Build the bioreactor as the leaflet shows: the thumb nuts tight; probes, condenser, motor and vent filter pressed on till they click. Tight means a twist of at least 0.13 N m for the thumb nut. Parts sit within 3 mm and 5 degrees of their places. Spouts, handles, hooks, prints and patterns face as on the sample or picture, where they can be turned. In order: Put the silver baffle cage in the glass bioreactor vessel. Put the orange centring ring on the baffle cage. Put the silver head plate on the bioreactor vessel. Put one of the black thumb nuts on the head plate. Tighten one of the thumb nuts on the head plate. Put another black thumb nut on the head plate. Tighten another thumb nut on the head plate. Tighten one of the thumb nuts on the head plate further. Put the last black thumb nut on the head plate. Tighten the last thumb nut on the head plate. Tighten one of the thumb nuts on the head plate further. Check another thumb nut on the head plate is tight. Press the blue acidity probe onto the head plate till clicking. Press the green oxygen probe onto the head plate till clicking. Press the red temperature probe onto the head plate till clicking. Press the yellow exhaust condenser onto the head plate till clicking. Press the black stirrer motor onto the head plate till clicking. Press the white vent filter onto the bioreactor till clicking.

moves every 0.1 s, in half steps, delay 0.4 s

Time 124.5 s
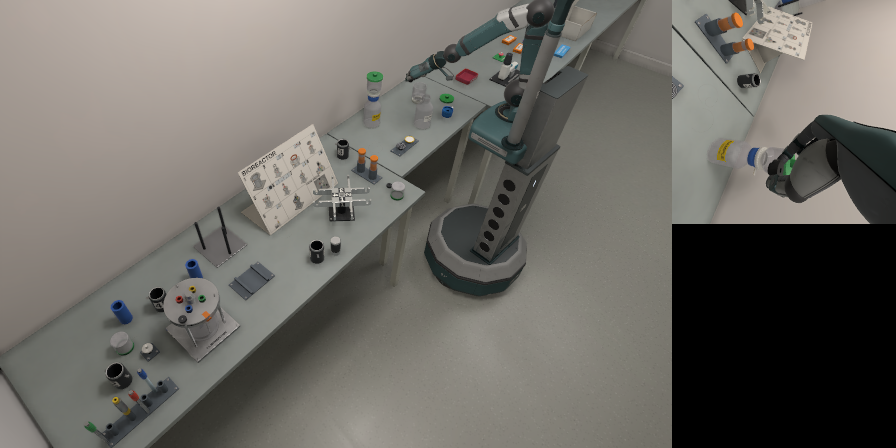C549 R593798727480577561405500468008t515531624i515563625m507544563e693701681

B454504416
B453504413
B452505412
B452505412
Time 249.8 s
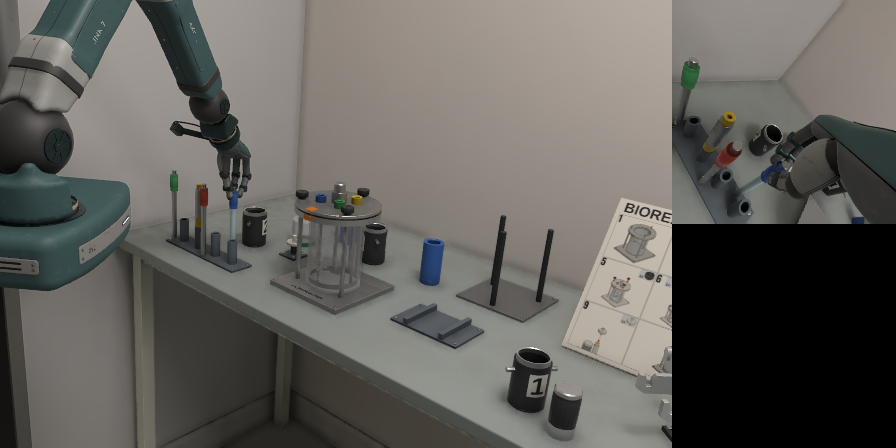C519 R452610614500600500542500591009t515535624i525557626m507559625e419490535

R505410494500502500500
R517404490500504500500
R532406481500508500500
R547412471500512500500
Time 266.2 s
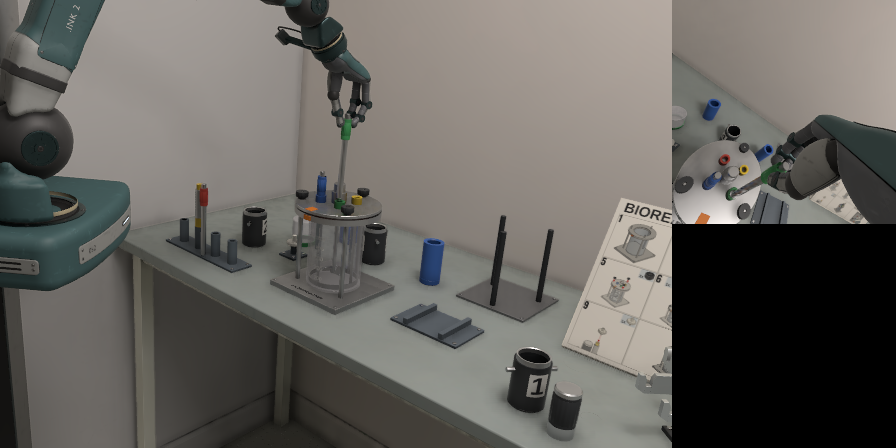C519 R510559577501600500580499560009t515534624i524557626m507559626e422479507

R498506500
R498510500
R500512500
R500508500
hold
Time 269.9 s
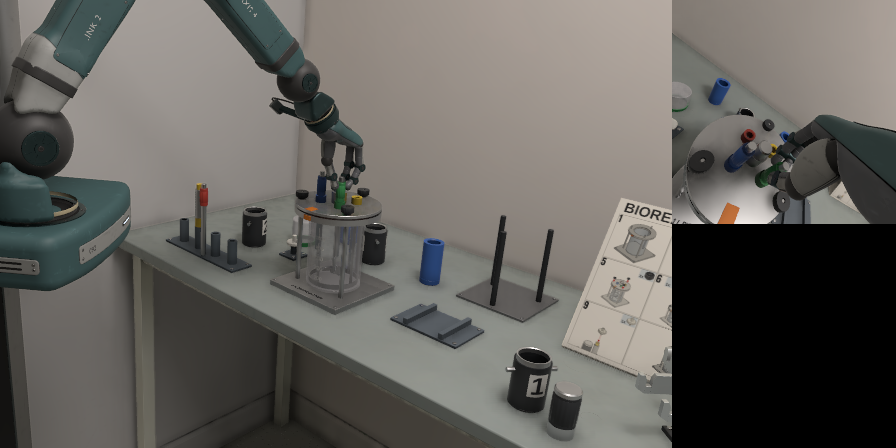C519 R510590577502600503581496559008t515535624i524557625m506559625e431484514

hold
R500498500
hold
hold
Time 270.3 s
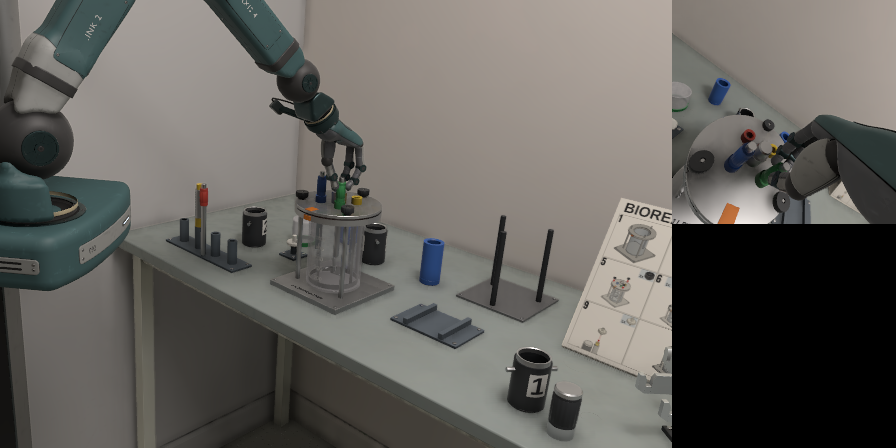C519 R510590577503600503581496559008t515535624i523557625m505558625e431484514

hold
R498500498t501516495i499492497m500491496
Rt500505499i500498499m500497499
Rt500499500i500501500m500501500
Rt500497500i500504500m500504500
R500500500t500495500i500506500m500505500
Rt500493500i500509500m501508500
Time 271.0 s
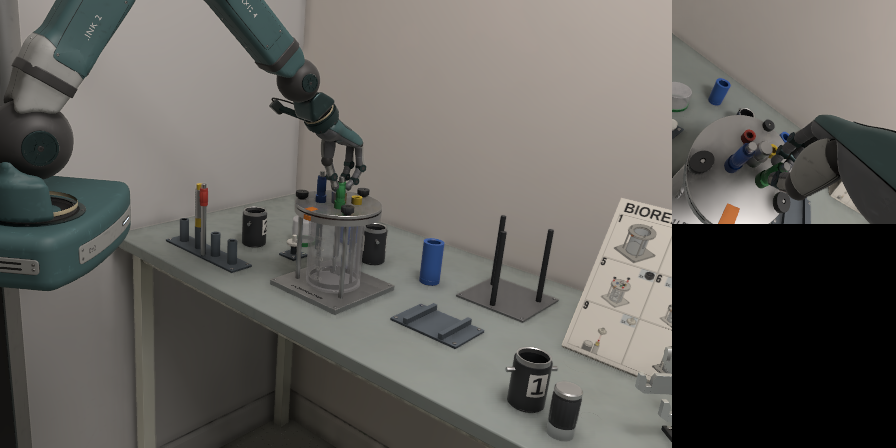C519 R510590577503600503581496559008t515535624i523557625m505558625e431484514

Rt500495500m501505500
Rt501498500i500504500
Rm501500500
hold
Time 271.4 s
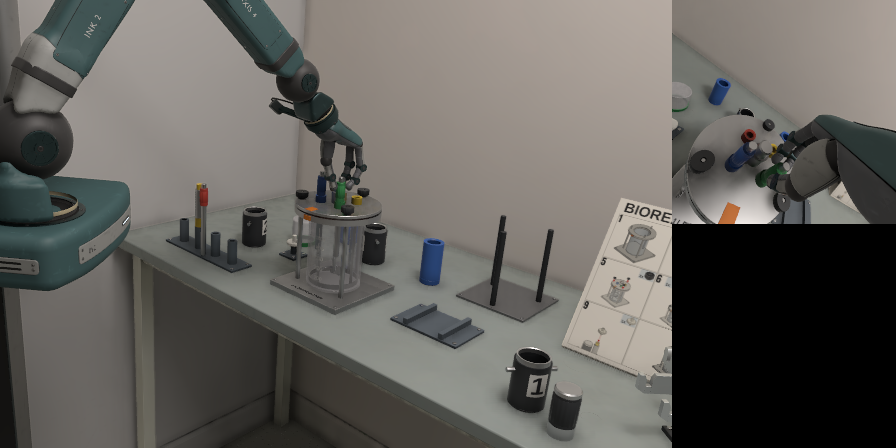C519 R509590577503600503581496559015t515531624i524560625m505562625e431484514

R500496500
R500478498
R498456500502500498500
R485444504507498493500
R470444513512494485500
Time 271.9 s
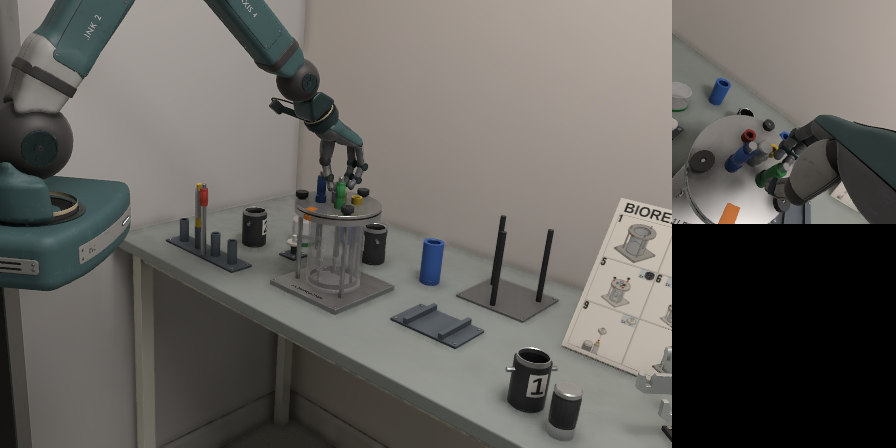C519 R509590577502600503581496559025t515527624i524567625m506567626e431484514

R447454525514488479500
R426466534518484478500
R413478541520482478500
R409490545520480478500
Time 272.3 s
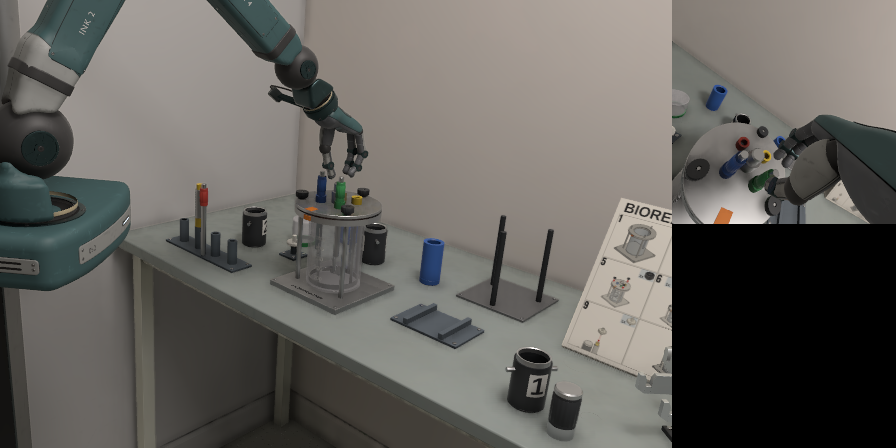C519 R509584577504600504581495559025t515527624i524567625m506567626e427482511

R407498546522478478500
R407504546522478480500
R404508548518478486500
R404514550509476493500
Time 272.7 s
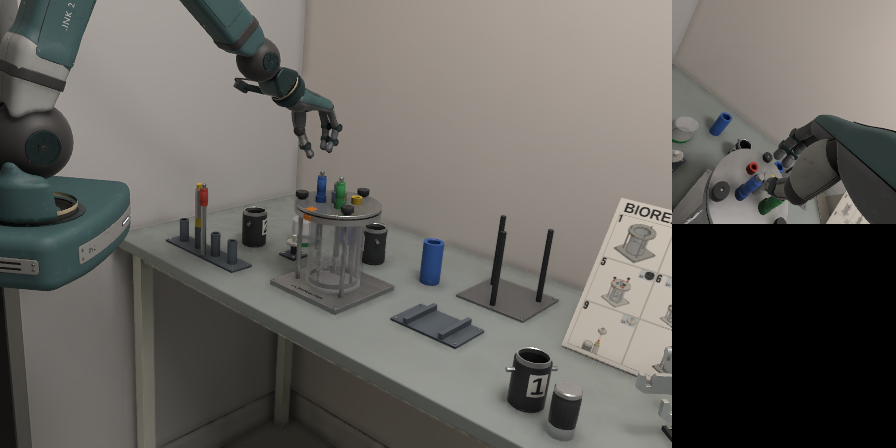C519 R497575583518597517573476564025t515527624i524567625m506567626e416477506

R408518553493476505500
R414518553480478514500
R416520551474478517500
R418524550472480517500
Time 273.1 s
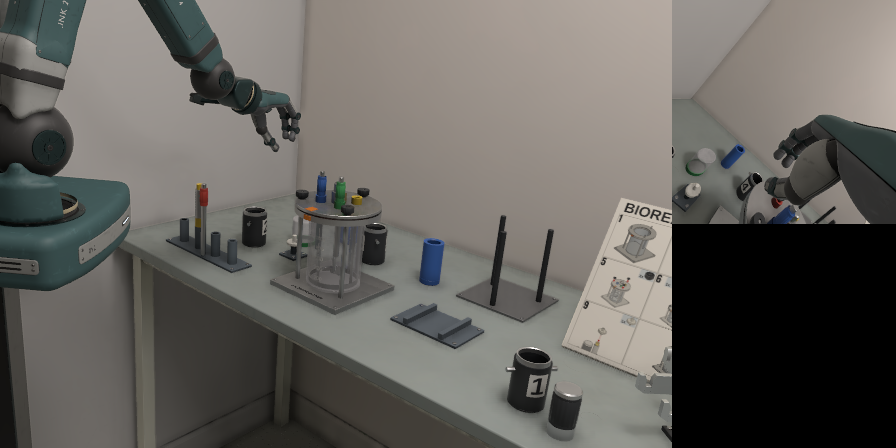C519 R479574593528589535558455569025t515527624i524567625m506567626e411476506

R420532550470480515500
R425538546470480515500
R433544541472484513500
R446548534475488511500
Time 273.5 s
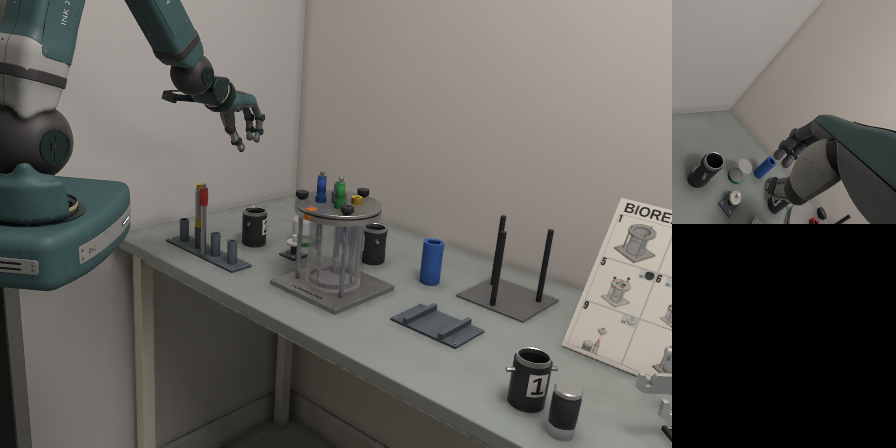C519 R458579604517594530546465582025t515527624i524567625m506567626e409476509

R463544522481492508500
R481532512487496505500
R492516503
hold
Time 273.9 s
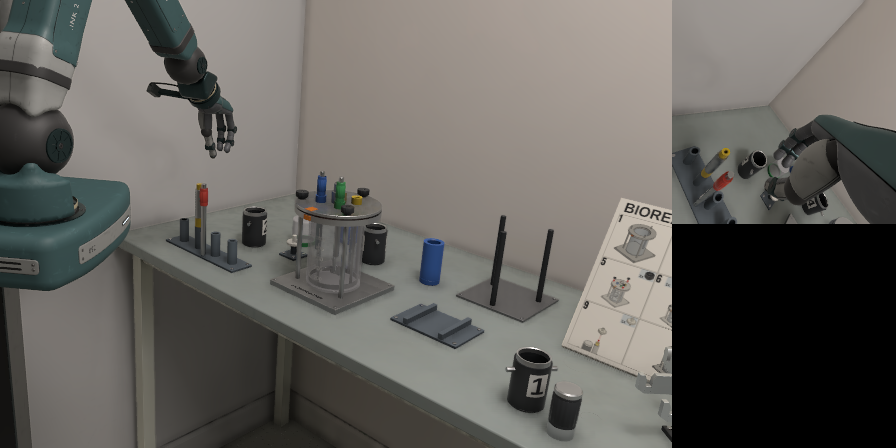C519 R443587612505599511537488592025t515527624i524567625m506567626e409479518

R498500500500500500500
hold
R500500500
hold
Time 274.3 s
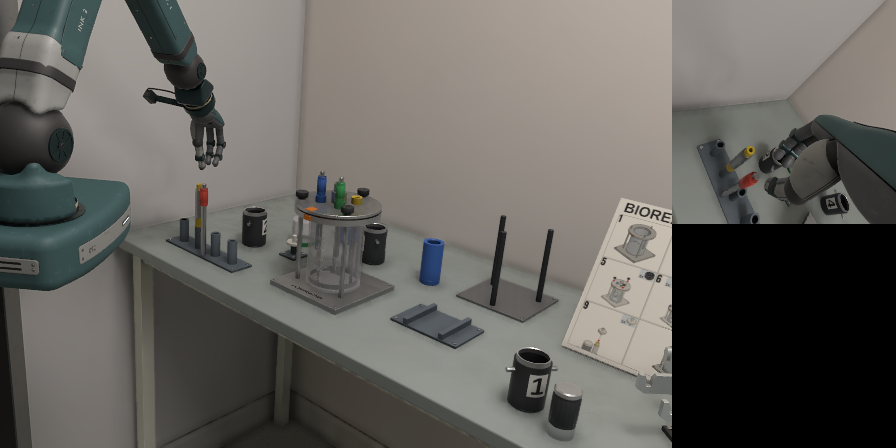C519 R438594615500600501533499594025t515527624i524567625m506567626e410482525

hold
R502502500
hold
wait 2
R498520500
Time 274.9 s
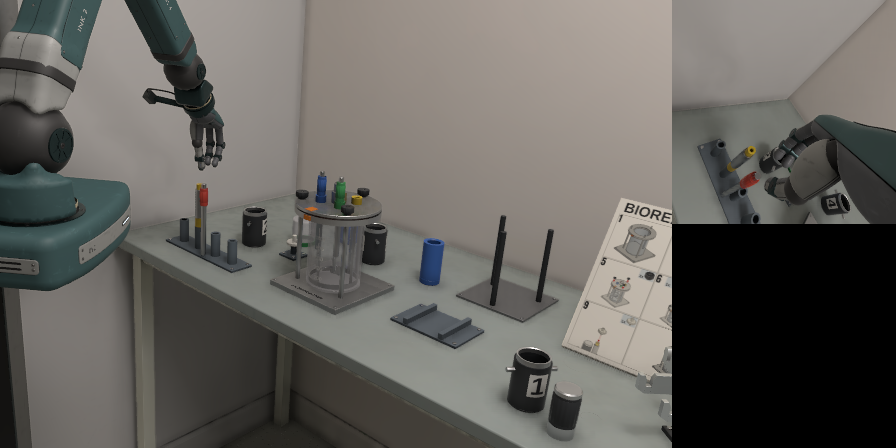C519 R437594615500600500533499594025t515527624i524567625m506567626e410482525

R494540501500498500500
R494552501
R494554501
R494548501
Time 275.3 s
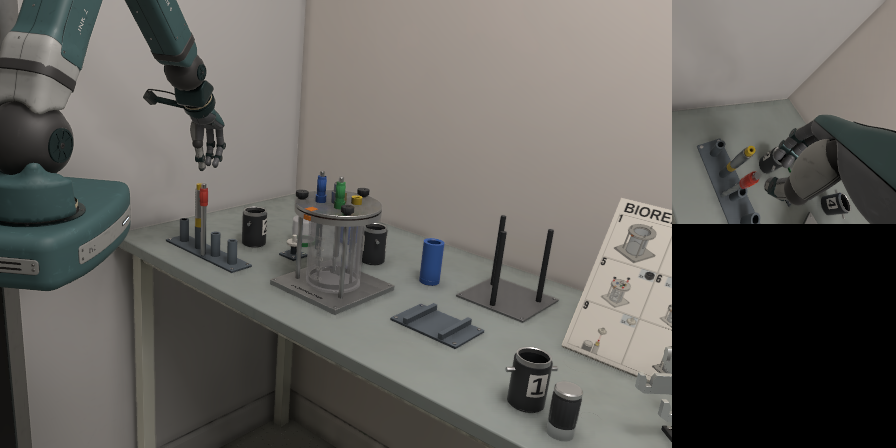C519 R438595615500600501533499594025t515527624i524567625m506567626e410482525

R494538501500498500500
R496522502
hold
hold
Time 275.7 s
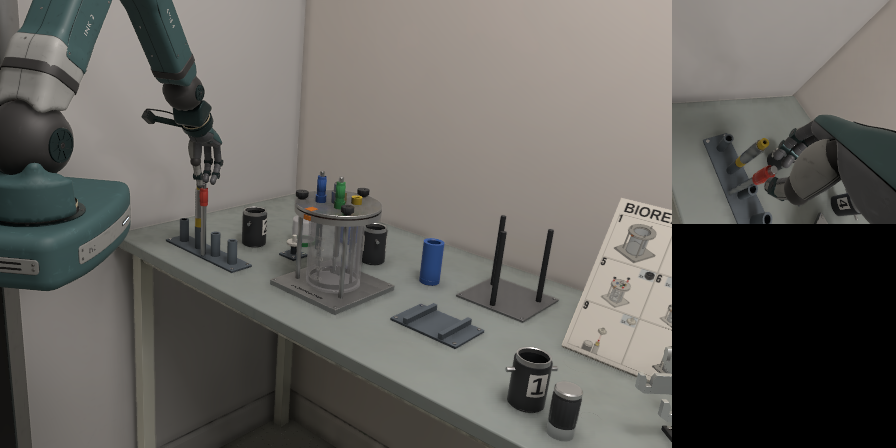C519 R437604615500600500532500595025t515527624i524567625m506567626e412486531

hold
Rt500505500i500495500m500495500
hold
Ri500495500m500494500
Rt500504500i500495500m500494500
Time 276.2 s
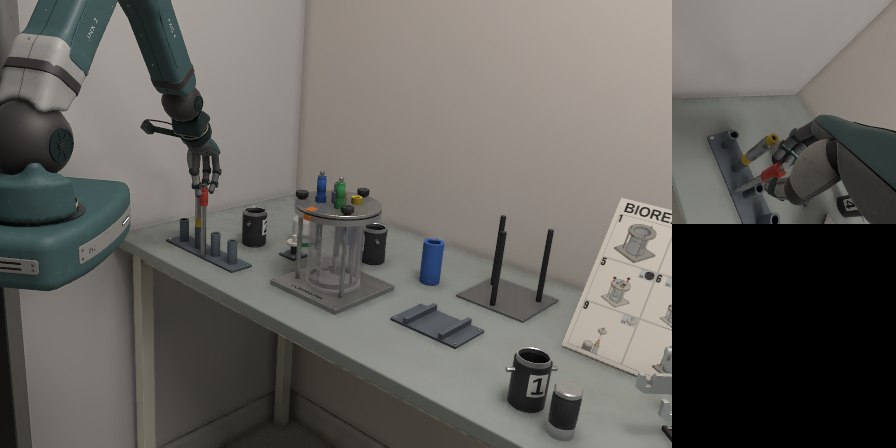C519 R436610616500600500531500595025t515527624i524567625m506567626e413488535

Rt500504500i500495500m500494500
Rt500499500i500495500m500499499
Ri500495500m500500499
Ri500494500
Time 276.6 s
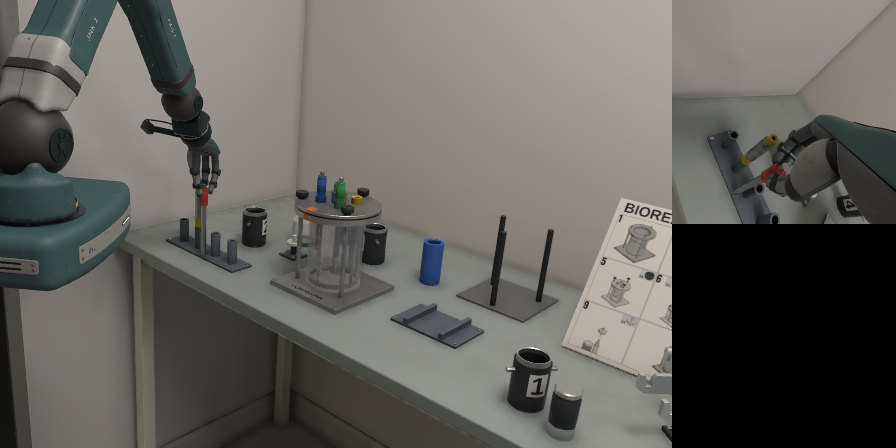C519 R436609616500600500531500595015t515531624i524562625m506561626e413488535

Rt500507498i499499499m500496499
Rt501514497i499497498m500493498
Rt501512497i499499498m500495498
Rt501512497i499496498m500495498
